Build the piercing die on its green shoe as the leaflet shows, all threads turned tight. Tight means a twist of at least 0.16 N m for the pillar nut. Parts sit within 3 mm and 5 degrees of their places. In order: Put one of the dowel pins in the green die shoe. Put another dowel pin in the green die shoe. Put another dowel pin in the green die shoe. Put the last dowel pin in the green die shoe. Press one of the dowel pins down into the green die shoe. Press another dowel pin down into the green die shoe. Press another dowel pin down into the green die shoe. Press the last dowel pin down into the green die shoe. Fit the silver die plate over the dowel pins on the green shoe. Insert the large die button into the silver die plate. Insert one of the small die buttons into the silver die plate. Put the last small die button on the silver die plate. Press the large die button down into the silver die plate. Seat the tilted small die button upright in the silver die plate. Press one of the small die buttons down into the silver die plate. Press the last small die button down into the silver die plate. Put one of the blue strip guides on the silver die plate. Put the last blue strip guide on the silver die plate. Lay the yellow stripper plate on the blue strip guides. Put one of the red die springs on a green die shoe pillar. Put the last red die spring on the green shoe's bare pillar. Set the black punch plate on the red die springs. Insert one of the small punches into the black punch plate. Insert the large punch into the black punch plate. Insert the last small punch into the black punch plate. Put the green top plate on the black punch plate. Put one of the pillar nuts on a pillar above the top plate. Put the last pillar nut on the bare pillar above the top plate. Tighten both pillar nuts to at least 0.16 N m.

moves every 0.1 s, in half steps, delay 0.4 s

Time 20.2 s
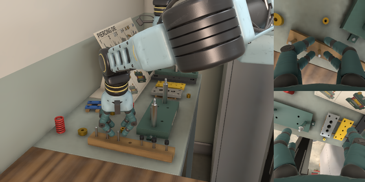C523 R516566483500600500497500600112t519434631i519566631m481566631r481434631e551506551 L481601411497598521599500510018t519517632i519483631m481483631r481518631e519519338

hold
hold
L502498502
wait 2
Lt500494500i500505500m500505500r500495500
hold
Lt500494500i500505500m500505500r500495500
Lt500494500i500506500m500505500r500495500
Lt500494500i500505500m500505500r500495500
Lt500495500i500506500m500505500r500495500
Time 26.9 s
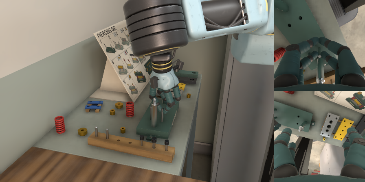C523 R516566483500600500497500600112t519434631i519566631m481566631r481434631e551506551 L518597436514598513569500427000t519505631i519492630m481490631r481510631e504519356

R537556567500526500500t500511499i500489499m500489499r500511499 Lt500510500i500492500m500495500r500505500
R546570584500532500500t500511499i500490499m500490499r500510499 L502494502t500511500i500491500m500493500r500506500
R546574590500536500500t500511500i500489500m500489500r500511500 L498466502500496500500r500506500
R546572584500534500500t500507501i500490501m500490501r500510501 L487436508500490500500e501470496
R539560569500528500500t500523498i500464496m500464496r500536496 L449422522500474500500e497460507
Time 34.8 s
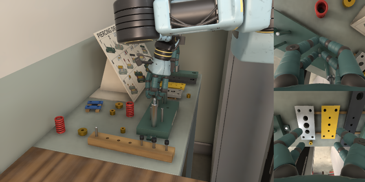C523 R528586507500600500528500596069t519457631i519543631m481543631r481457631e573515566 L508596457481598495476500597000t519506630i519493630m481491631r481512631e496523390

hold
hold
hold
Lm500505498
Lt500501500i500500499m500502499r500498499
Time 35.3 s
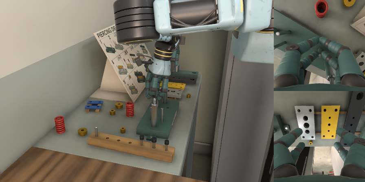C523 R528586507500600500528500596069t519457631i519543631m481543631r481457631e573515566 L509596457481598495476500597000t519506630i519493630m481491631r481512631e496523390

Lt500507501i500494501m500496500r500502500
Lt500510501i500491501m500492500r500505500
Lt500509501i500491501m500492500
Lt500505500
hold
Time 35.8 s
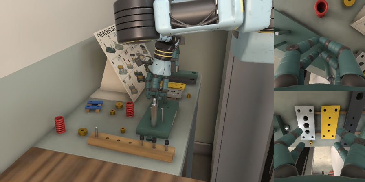C523 R528586507500600500528500596069t519457631i519543631m481543631r481457631e573515566 L509597457481598495476500597000t519507630i519492630m481491631r481512631e496523390

Li500499500m500499500
hold
hold
L500494498
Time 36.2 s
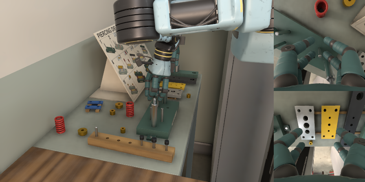C523 R528586507500600500528500596069t519457631i519543631m481543631r481457631e573515566 L509597457481598495476500597018t519517631i519483631m481483631r481517631e496523390

L497468496500494500500
L489438492500486500500
L458420474500462500500
L422418454500438500500
L392432432500416500500
L379450414500408500500
L381468399498402500500
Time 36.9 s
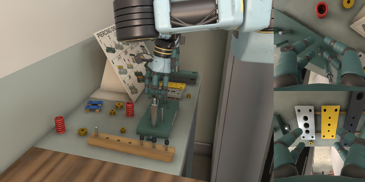C523 R528586507500600500528500596069t519457631i519543631m481543631r481457631e573515566 L508593457481598495474500597018t519517631i519483631m481483631r481517631e495521389

L387484388498402502500
L398500376498402502500e520498424
L409514369498402502500e525502425
L422536364498404500500e527508429
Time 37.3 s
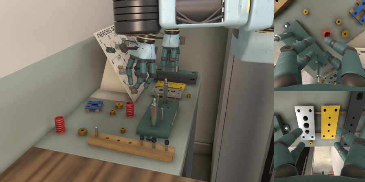C523 R528586507500600500528500596069t519457631i519543631m481543631r481457631e573515566 L493581448485598488438500578018t519517631i519483631m481483631r481517631e496516379

L437556368498408500500
L457582393496420501500
L474596425496436501500
L488590459496458503500
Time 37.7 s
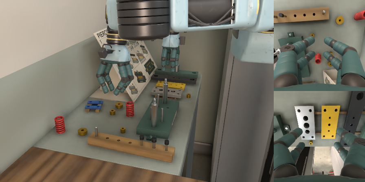C523 R528586507500600500528500596069t519457631i519543631m481543631r481457631e573516566 L475580429494598482406500533018t519517631i519483631m481483631r481517631e499516365

L495572483498480502500
L501544496
hold
hold
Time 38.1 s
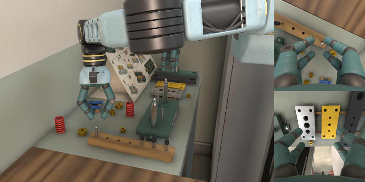C523 R528586507500600500528500596069t519457631i519543631m481543631r481457631e573516567 L467591410504598480401501485018t519517631i519483631m481483631r481517631e503520357

hold
hold
hold
hold
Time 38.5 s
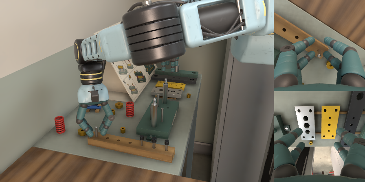C523 R528586507500600500528500596069t519457631i519543631m481543631r481457631e573516567 L466601408505598479403500476018t519517631i519483631m481483631r481517631e503524358

L502498502
L502496502
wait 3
Lt500495500i500505500m500505500r500496500
hold
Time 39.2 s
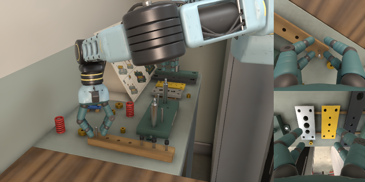C523 R528586507500600500528500596069t519457631i519543631m481543631r481457631e573516566 L466601408505598479403500477018t519517631i519483631m481483631r481517631e503524358

Lt500495500i500505500m500506500r500496500
Lt500495500i500505500m500506500r500496500
Lt500495500i500505500m500506500r500496500
Lt500495500i500505500m500506500r500496500
Lt500495500i500505500m500501500r500501500
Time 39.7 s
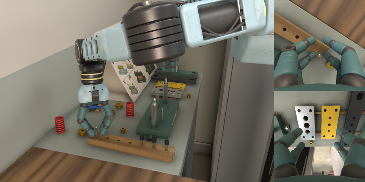C523 R528586507500600500528500596069t519457631i519543631m481543631r481457631e573516567 L466601408505598479403500477014t519514631i519485631m481485631r481515631e503523358

Lt500499499i500503499m500504498r500497499
L502498500t500496497i500507496m500509495r500491496
L502488500t500497498i500506497m500508497r500492497
L502472500t500498499i500503498m500506498r500494498
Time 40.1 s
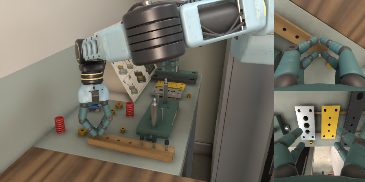C523 R528586507500600500528500596069t519457631i519543631m481543631r481457631e573516567 L466601408505598479403500477000t519508631i519491631m481491632r481512631e503523358

L504442501m500505498
L511416508
L541402532
L578406559
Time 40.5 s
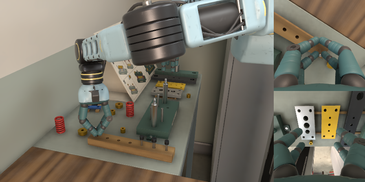C523 R528586507500600500528500596069t519457631i519543631m481543631r481457631e573516567 L466600408505598479403500477000t519506630i519494631m481492631r481512631e503523358

L610430584
L629460597e478486542
L638488604
L642506607
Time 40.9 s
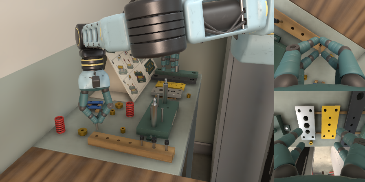C523 R528586507500600500528500596069t519457631i519543631m481543631r481457631e573516567 L468589409505598480403500477000t519506630i519493630m481492631r481512631e504519356

L644522607
L642532605
L635544600
L626552592
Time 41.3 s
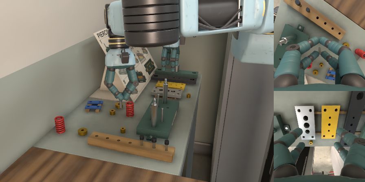C523 R528586507500600500528500596069t519457631i519543631m481543631r481457631e573516566 L486580424504598479403499477000t519506630i519493630m481492631r481512631e501517361

L598558572
L566558548
L536542525
hold
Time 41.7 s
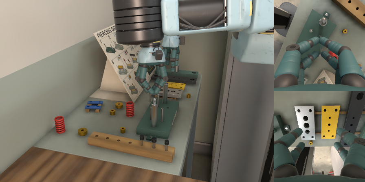C523 R528586507500600500528500596069t519457631i519543631m481543631r481457631e573516566 L509584442504598479403499477000t519506630i519493630m481492631r481512631e496520378

hold
L504502497
hold
hold
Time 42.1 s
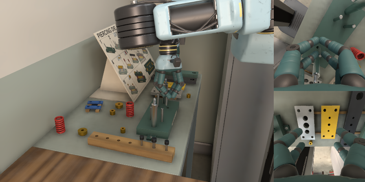C523 R528586507500600500528500596069t519457631i519543631m481543631r481457631e573516566 L522594452505598479403499477000t519506630i519493630m481492631r481512631e496527392

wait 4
L502502498502500500500
hold
L502504498504500501500
L502506498
L502508498
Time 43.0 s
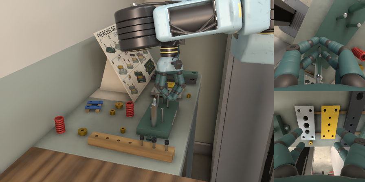C523 R528586507500600500528500596069t519457631i519543631m481543631r481457631e573516567 L522595452505598479403500477000t519506630i519493630m481492631r481512631e496527392

L502508498500500500500
hold
hold
hold
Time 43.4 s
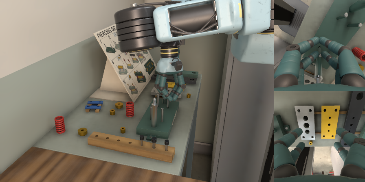C523 R528586507500600500528500596069t519457631i519543631m481543631r481457631e573516567 L523595452505598481403500477000t519506630i519493630m481492631r481512631e496528391

Lt500500499i500502499m500504498r500495498
Lt500504500i500497500m500499499r500499499
Lt500509501i500492501m500493500r500504500
Lt500510501i500490501m500492500r500505500
L502500498m500493500r500505500
Lt500503500r500503500
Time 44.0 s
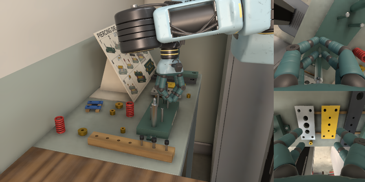C523 R528586507500600500528500596069t519457631i519543631m481543631r481457631e573516566 L523596452505598481403500477000t519507630i519493630m481491631r481512631e496528391

Lr500501500
hold
hold
hold
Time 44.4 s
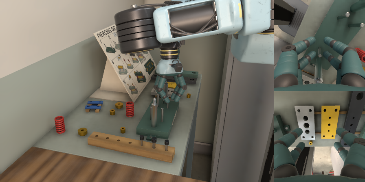C523 R528586507500600500528500596069t519457631i519543631m481543631r481457631e573516566 L523596452505598481403500477017t519517631i519484631m481484631r481517631e496528391

L500484498
L497460496502500500500
L472444492507500503500
L435446486515500504500
L409464498521500505500e499468441
L405484527525500504500e501486465
L427498554523500506500e499494506
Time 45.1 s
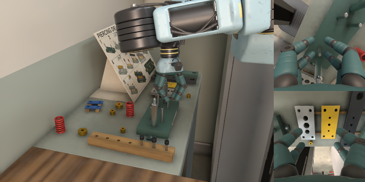C523 R528586507500600500528500596069t519457631i519543631m481543631r481457631e573516567 L522594452505598481403500477018t519517631i519483631m481483631r481517631e496527391

L456504566519500505500e498504529
L478504556513500504500e499506531
L493502533
hold
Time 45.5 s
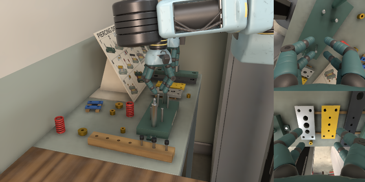C523 R528586507500600500528500596069t519457631i519543631m481543631r481457631e573516567 L512588451503599489403500477019t519517631i519483631m481483631r481517631e496522383

L502500502502500502500
hold
hold
hold
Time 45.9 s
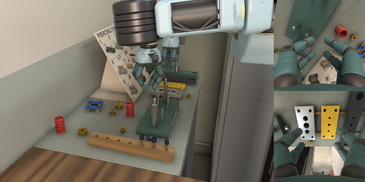C523 R528586507500600500528500596069t519457631i519543631m481543631r481457631e573516567 L504588461501600499403501477019t519517631i519483631m481483631r481517631e496523386

L502500498t500497502i500502502m500502502r500498502
Lt500476500i500501506m500503506r500497506
Lt500459493i500503508m500506507r500495507
Lt500453484i500507506m500507506r500494506
Lt500470487i500507503m500505503
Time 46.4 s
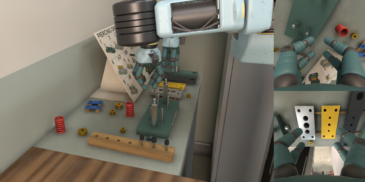C523 R528586507500600500528500596069t519457631i519543631m481543631r481457631e573516566 L504588462500600500403500477019t519517631i519483631m481483631r481517631e496523387

Lt500480488i500513499
Lt500487490i500513499
Lt500489491i500516499
L502500498
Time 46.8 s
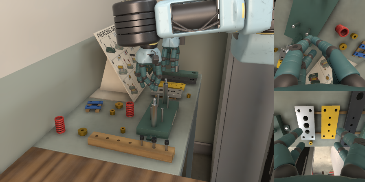C523 R528586507500600500528500596069t519457631i519543631m481543631r481457631e573516566 L504588462500600500403500477000t519486631i519477640m481487638r481514638e496523387

L505508495t500487489i500515499
L507516493t500486488i500514499
L507520495t500487488
L505518495t500486487i500513499
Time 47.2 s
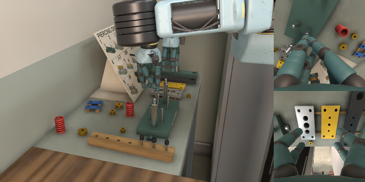C523 R528586507500600500528500596069t519457631i519543631m481543631r481457631e573516566 L504588462500600500403500477000t519482630i519471641m481489639r481510640e496523387

L504516497t500485486
L502514500i500516499
L502514500i500517499
Lt500486487i500512499
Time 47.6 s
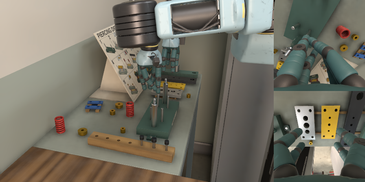C523 R528586507500600500528500596069t519457631i519543631m481543631r481457631e573516566 L504590462500600500403500477000t519483629i519472641m481490639r481510640e496524386

Lt500486486i500521498
Lt500487486i500522497
Lt500487486i500524497
Lt500486485i500524497
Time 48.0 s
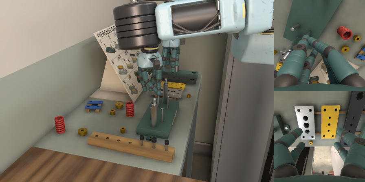C523 R528586507500600500528500596069t519457631i519543631m481543631r481457631e573516567 L505592462501600500403501477000t519482627i519472641m481490639r481510640e496525387

Li500520497
L502506498i500517498
L504514499i500509499
L506518499i500510499
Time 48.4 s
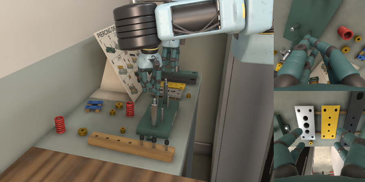C523 R528586507500600500528500596069t519457631i519543631m481543631r481457631e573516566 L505592462501600500403501477000t519485627i519475641m481490639r481510640e496525387

Li500508499
Lt500484486i500513499
L502512498t500485487i500513499
Li500508499
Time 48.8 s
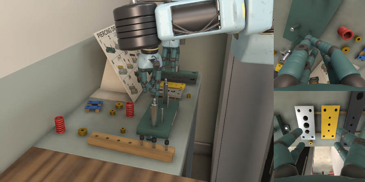C523 R528586507500600500528500596069t519457631i519543631m481543631r481457631e573516566 L505593462501600500403501477000t519487627i519477641m481490639r481510640e496525387

Lt500485488i500511499
Li500513499
L500514498t500486489i500515498
L498520498i500517497
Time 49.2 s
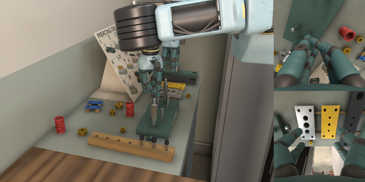C523 R528586507500600500528500596069t519457631i519543631m481543631r481457631e573516566 L506594462501600500403501477000t519486626i519475641m481490639r481510640e496526387

L498522498t500486489i500518496
Li500518496
Li500521495
Lt500487489i500524494
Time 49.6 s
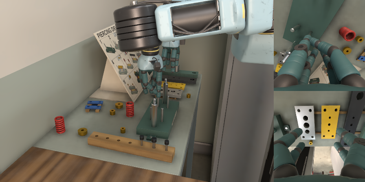C523 R528586507500600500528500596069t519457631i519543631m481543631r481457631e573516566 L506594462501600500403501477000t519485626i519475641m481490639r481510640e496526387

L500512498i500525495
Li500526495
Lt500487489i500528494
L502514498i500529494
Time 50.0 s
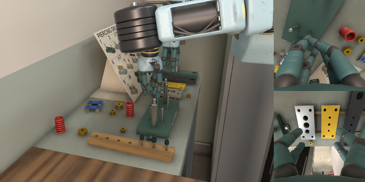C523 R528586507500600500528500596069t519457631i519543631m481543631r481457631e573516566 L505595462501600500403501477000t519484626i519476640m481490639r481510640e496527387

L502516498t500487488i500530494
Li500531493
Li500532492
Lt500485487i500532493
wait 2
L503512495i500535490
L503508495i500536489
L503506495i500537489
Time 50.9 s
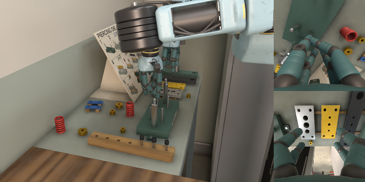C523 R528586507500600500528500596069t519457631i519543631m481543631r481457631e573516566 L506595462502600499403502477000t519487627i519478641m481490639r481510640e496527388

L503504495i500536489
L504498497i500514498
L504492497t500482485i500509499
L502484498i500509499
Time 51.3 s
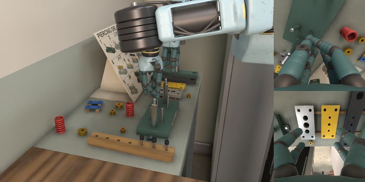C523 R528586507500600500528500596069t519457631i519543631m481543631r481457631e573516566 L506595462502600499403501477000t519488627i519480641m481490639r481510640e496527388

L501476494i500509499
L496458476500508502500t500485487i500510499
L489444453500518502500i500509499
L476446415500530500500t500486488i500507499
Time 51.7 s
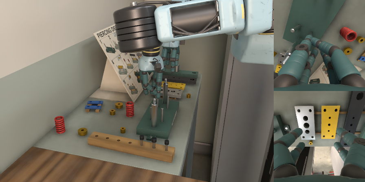C523 R528586507500600500528500596069t519457631i519543631m481543631r481457631e573516566 L506595462501600500403501477000t519487627i519478641m481490639r481510640e496527387

L469464390500536500500t500487489i500502500
L471496393500534500500
L479520418500528500500t500488491
L491526455t500490492i500506500
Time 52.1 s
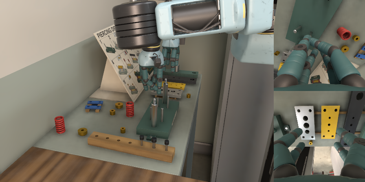C523 R528586507500600500528500596069t519457631i519543631m481543631r481457631e573516567 L505589459500600500402500480000t519485625i519474641m481490639r481510640e496524384

Li500506500
Lt500491493
Li500509500
L502500498
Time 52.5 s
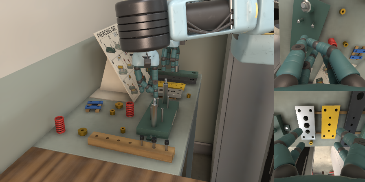C523 R528586507500600500528500596069t519457631i519543631m481543631r481457631e573516567 L501586443500600501400500499000t519481623i519467641m481490639r481510640e499521367

hold
L495504497
L487514496t500493494
L483520495i500510500
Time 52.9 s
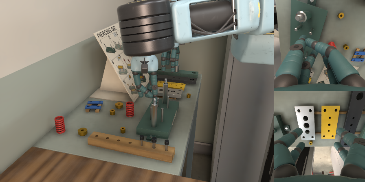C523 R528586507500600500528500596069t519457631i519543631m481543631r481457631e573516566 L500588441500600500400500502000t519479622i519466641m481490639r481510640e500522365

L487520496
L495516497i500510499
L502516498t500493494
L504514499t500493495i500511499
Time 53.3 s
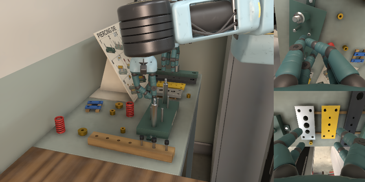C523 R528586507500600500528500596069t519457631i519543631m481543631r481457631e573516566 L499589440500600500400500502000t519479623i519466641m481490639r481510640e500522365

Lt500493495i500514498
Li500517498
Li500521497
hold
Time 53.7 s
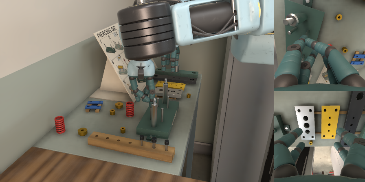C523 R528586507500600500528500596069t519457631i519543631m481543631r481457631e573516567 L498592440500600500400500502000t519478622i519467640m481490639r481510640e500523364

Lt500493495i500522497
L502506498i500524496
L504512497t500493495i500526495
L506518497i500527495
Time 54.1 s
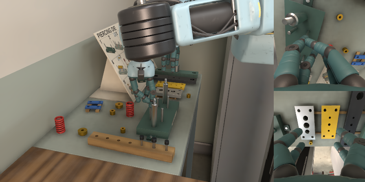C523 R528586507500600500528500596069t519457631i519543631m481543631r481457631e573516566 L498592440501600500400501502000t519478623i519469640m481490639r481510640e500524365

L506520497i500529494
Li500528495
L501516496t500493493i500526496
Li500525496
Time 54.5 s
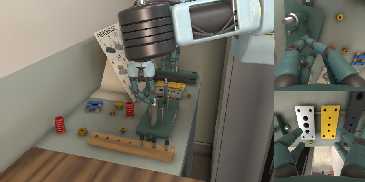C523 R528586507500600500528500596069t519457631i519543631m481543631r481457631e573516566 L498592440501600500400501502000t519479624i519471639m481490639r481510640e500524365

Lt500492492i500525497
hold
hold
L502522498
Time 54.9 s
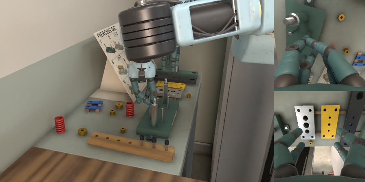C523 R528586507500600500528500596069t519457631i519543631m481543631r481457631e573516566 L498593440501600500400501502000t519479624i519472639m481490639r481510640e500524365

L504530497i500523496
Lt500491493i500523496
Lt500491492
hold
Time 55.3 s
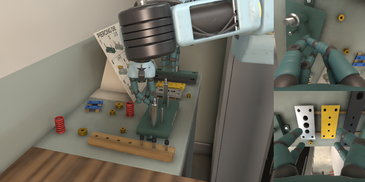C523 R528586507500600500528500596069t519457631i519543631m481543631r481457631e573516566 L498593440501600499400501502000t519481624i519473640m481490639r481510640e500524365

Li500523497
Lt500490491i500523498
hold
L501522496i500523498
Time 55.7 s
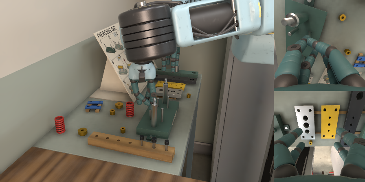C523 R528586507500600500528500596069t519457631i519543631m481543631r481457631e573516566 L499594440502600499400502502000t519481624i519473640m481490639r481510640e500525365

L501528496t500489491i500522496
L501532496t500489491i500521496
Lt500489492
Li500522495
Li500524495
